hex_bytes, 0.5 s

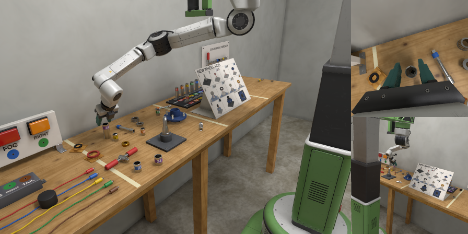R -377 475 1085, -41 79 45, 74 0 67, 46. Base. Camera 567, -2 40 92, 100 5 0

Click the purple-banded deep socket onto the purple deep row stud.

74980A9057F97FE81683F800800800
